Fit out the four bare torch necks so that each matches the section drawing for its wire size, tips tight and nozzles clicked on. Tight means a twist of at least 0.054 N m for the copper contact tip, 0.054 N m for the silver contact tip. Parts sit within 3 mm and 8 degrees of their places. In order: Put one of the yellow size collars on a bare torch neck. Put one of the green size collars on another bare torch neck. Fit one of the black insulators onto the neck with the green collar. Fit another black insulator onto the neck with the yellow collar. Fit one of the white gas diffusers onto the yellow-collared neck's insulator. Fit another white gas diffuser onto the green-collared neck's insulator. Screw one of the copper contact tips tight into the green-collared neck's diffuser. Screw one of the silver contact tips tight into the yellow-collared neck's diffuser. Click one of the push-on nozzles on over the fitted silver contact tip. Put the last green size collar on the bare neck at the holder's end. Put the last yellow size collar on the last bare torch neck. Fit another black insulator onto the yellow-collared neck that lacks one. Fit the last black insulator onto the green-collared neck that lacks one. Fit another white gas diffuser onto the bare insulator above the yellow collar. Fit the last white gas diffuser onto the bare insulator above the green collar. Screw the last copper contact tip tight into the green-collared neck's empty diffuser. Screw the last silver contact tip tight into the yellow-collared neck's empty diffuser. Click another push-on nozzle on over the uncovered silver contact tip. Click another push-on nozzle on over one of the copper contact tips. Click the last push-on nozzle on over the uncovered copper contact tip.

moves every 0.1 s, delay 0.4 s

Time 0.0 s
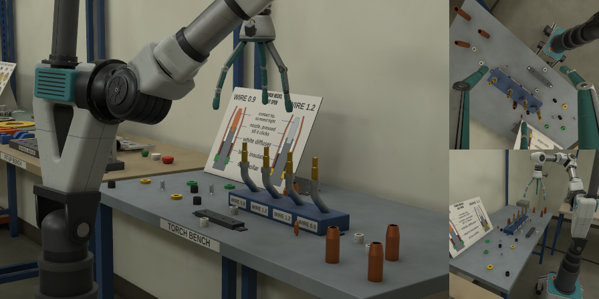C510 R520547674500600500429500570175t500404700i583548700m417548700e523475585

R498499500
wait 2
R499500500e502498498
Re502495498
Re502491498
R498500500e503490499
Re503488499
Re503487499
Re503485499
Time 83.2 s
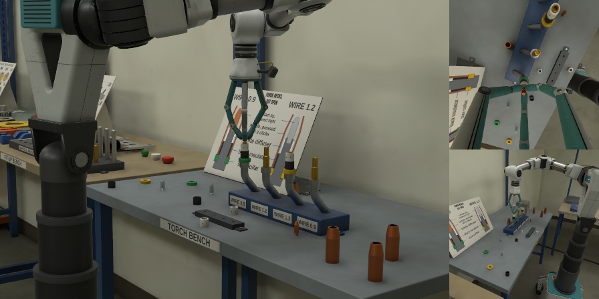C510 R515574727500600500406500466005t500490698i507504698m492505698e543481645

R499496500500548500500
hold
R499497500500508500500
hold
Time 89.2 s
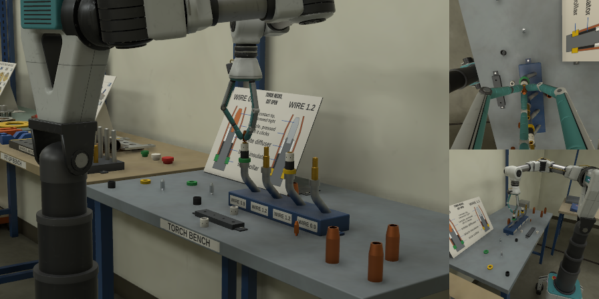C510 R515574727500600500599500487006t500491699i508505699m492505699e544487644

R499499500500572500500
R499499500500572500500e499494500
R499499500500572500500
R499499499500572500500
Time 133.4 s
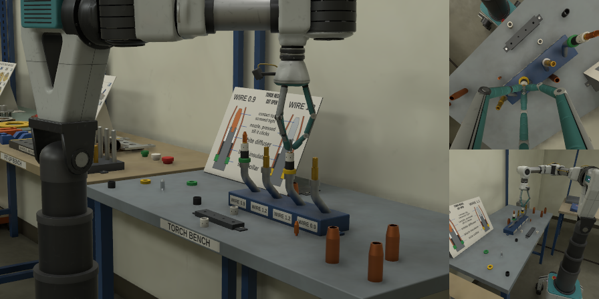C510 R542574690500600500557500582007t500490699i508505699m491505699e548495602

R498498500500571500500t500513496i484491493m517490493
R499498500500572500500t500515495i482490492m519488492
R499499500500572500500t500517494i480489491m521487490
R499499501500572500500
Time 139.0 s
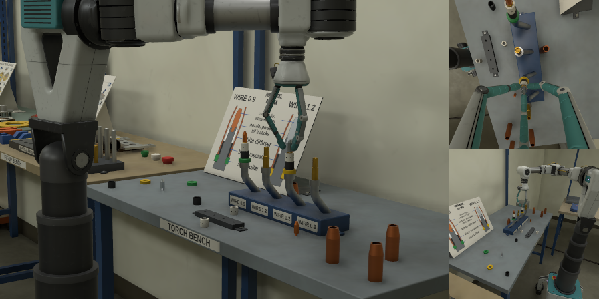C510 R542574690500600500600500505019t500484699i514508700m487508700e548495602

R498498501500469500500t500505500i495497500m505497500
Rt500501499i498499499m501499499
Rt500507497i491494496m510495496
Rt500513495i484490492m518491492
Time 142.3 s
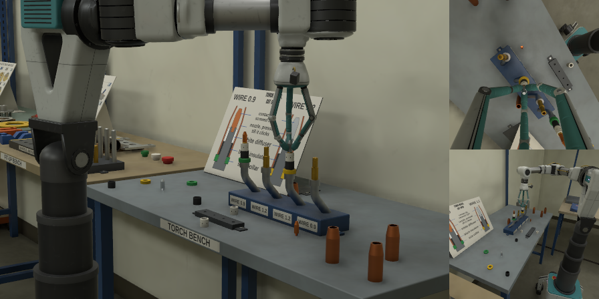C510 R542574690500600500420500560005t500490698i508504699m493505699e548495602

R498499500i501501500m498500500
Rt500497500i502501500m497501500
hold
Ri502501500m497502500
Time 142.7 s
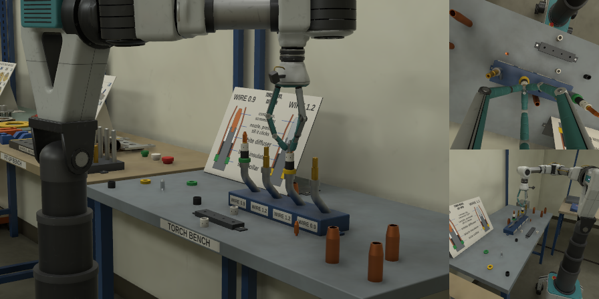C510 R542574690500600500459500591009t500489699i510506700m492506699e548495602

R498499500500485500500m498501500
R498499500500461500500t500499500
R498499500500441500500m499500500e500500498
R499498500500431500500
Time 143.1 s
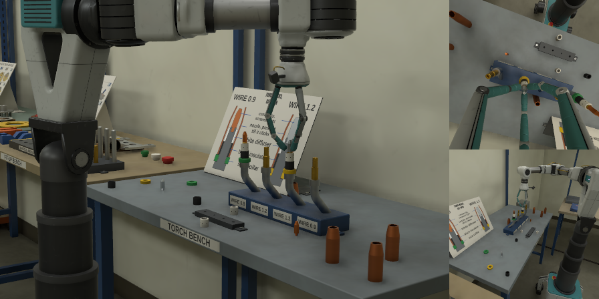C510 R542574690500600500460500591015t500486699i512507700m489507699e548495602

R498498500500428499500
R498498500500428499500
R498499500500428499500e500500498
R499499500500428500500
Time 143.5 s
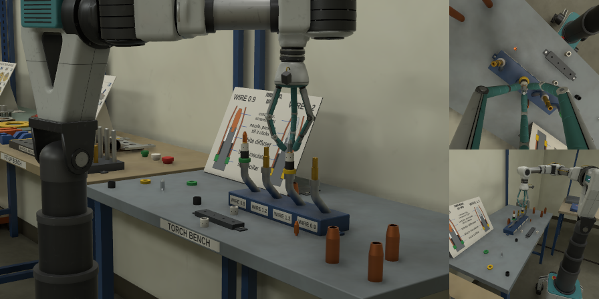C510 R542574690500600500421500562018t500485699i513507700m487508700e548495602

R499499500500427500500
R498499500500427500500
R498499500500428499500e500500498
R498499500500428499500
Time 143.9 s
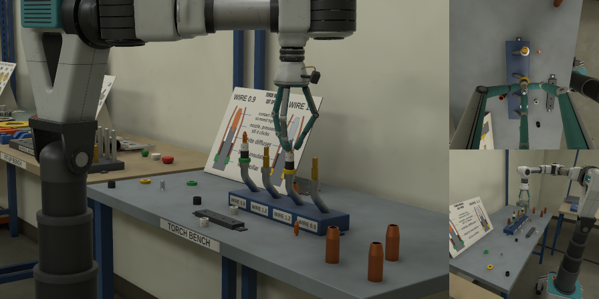C510 R542574690500600500402500478018t500485699i513507700m487508700e548495602

R498498500500428499500
R499498500500428500500
R499499500500428500500e500500498
R499499500500428500500
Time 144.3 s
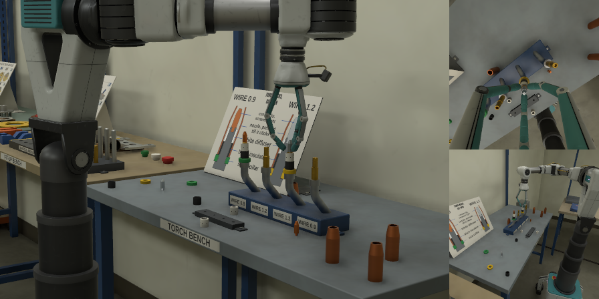C510 R542574690500600500456500410018t500485699i513507700m487508700e548495602

R498499500500427500500
R498498500500427500500
R498499500500428500500e500500498
R499499500500428500500
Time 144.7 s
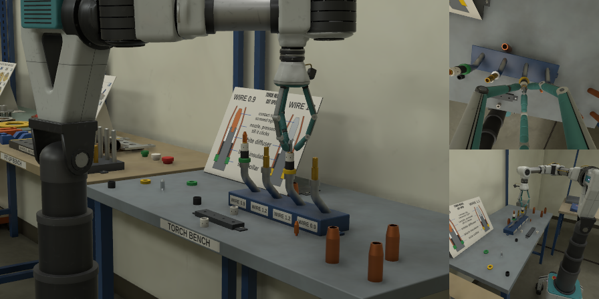C510 R542574690500600500542500409018t500485699i513507700m487508700e548495602

R498499500500428500500
R499498500500428500500i498499500m501500500
R499499500500428500500t500504501i495497500m504497500e500499498
R499499500500428500500i495497500
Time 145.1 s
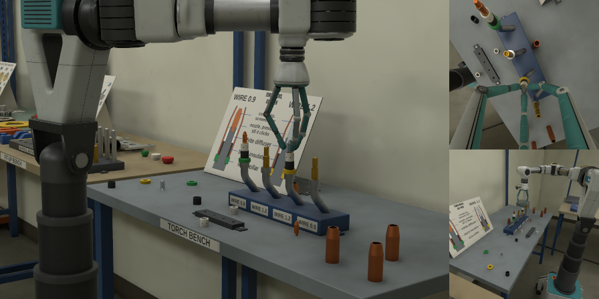C510 R542574690500600500597500476018t500485699i513507700m487508700e548496602

R498499500500443500500t500505500i494497499m504497500
R498498500500467500500t500506499i499500499m505498500
Rt500501499m505498500
Rt500506498i492494497m508496497
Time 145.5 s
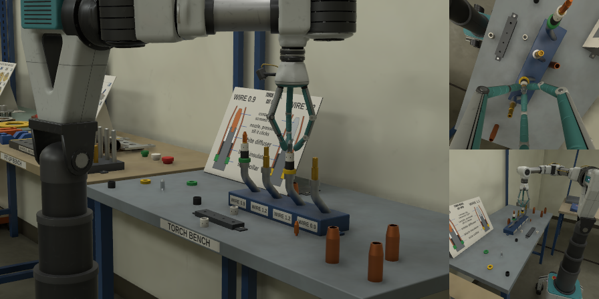C510 R542574690500600500580500560013t500487700i511506700m489506700e548496602

Rt500513495i481488492m516491492
Rt500515494i479487491m518490491
R498499500500515499500
R498499500500538499500
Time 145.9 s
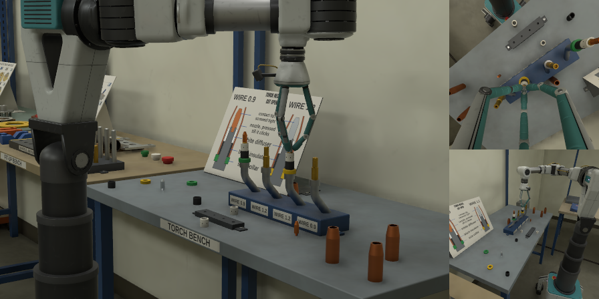C510 R542574690500600500550500587009t500489700i510506700m491505701e548495602

R498499500500557500500
R498499500500566500500e500499498
R498499500500568500500t500516494i479487490m520489490
R498498501500569500500t500518493i476485488m523487488
R499498501500569500500t500520493i474484487m525486487
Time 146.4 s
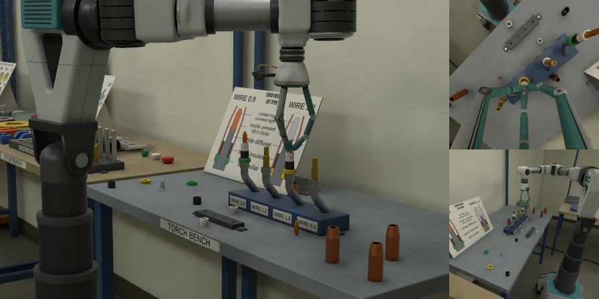C510 R542574690500600500565500576006t500490699i508505699m492504699e548496602

R499499501500570500500e500499497
R498499501500570500500
R498498500500570499500t500519492
R499499500500569499500
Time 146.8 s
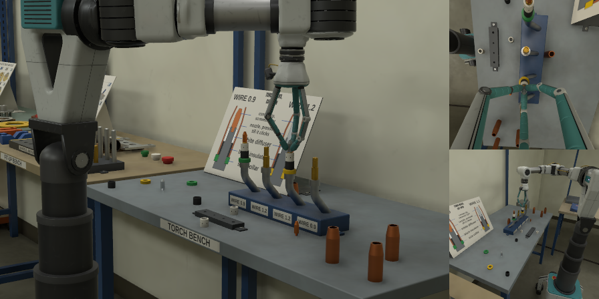C510 R542574690500600500600500504005t500491699i508505699m492504699e548495602

R499499500500569500500
R499499500500569500500e500499497
R499499500500570500500
R499498501500570500500
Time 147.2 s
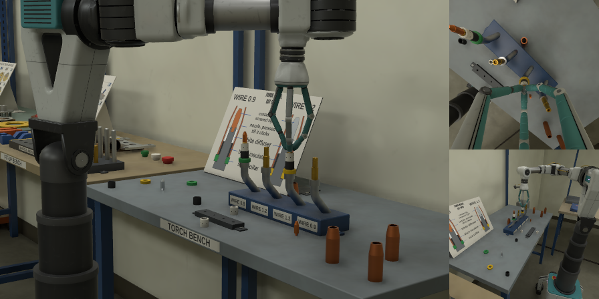C510 R542574690500600500568500427005t500491699i508505699m492504699e548495603

R499498500500569500500
R499499500500569500500e500499498
R498499500500569499500t500518493m526486486
R498498500500564499500
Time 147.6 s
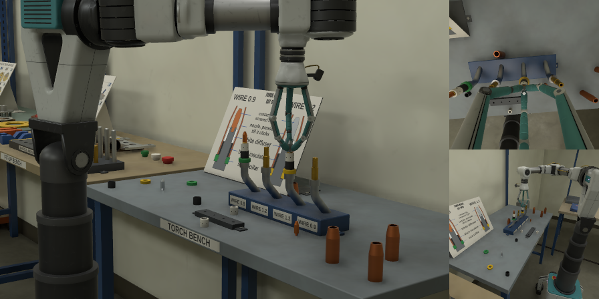C510 R542574690500600500490500400005t500491699i507505699m492504699e548495602

R499499500500555500500
R499499500500544500500
R499498500500536500500t500515494i477487489m521487489
R499498500500529500500t500512496i480490492m517488492
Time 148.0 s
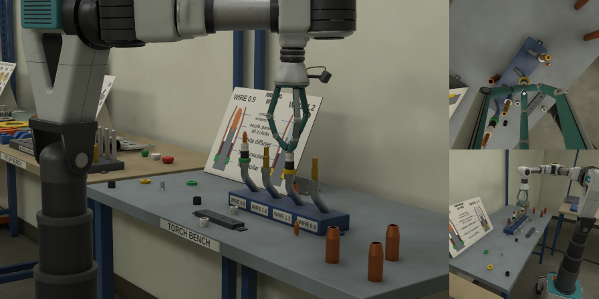C510 R542574690500600500419500442005t500491699i508505699m492505699e548495602

R499499500500524500500t500513496i478490491m517487491e500498498
R498499499500519500500i476490490m516486491
R498499499500515500500t500514495i474490489m517485490
R498499499500511500500t500517494i471489487m519483489
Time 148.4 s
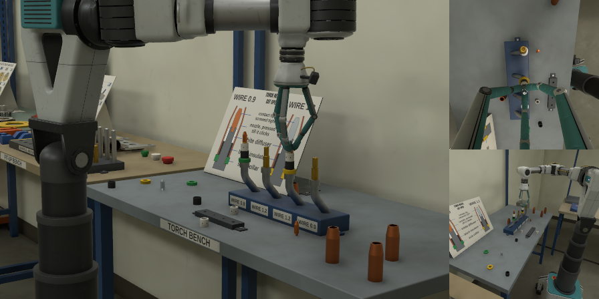C510 R542574691500600500400500498005t500491699i509504700m494506699e548495602

Rt501519492i469489485m522482487
Rt501519492m521481487
Ri470490486
Rt501518493
